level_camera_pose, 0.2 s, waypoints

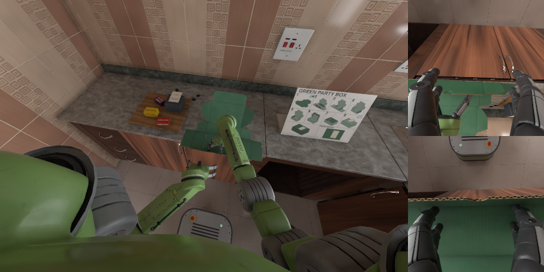R 102 738 394, 0 100 0, -98 0 22, 126, tips 18 -74 146, 18 74 147, -18 74 147, -18 -74 146. L -13 688 263, 10 85 52, -98 0 19, 126, tips 18 74 146, 18 -74 147, -18 -74 147, -18 74 147. Base. Head 12 56. Camera 1644, 0 83 56, 100 0 0
R526684349500600500402500522126t500500500i500500500m500500500r500500500 L497672316510585552402500519126t500500500i500500500m500500500r500500500 B500500500 E500500

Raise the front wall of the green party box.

R526685349500600500402500521126t501500501i500499500m500499500 Li500499500 E499500
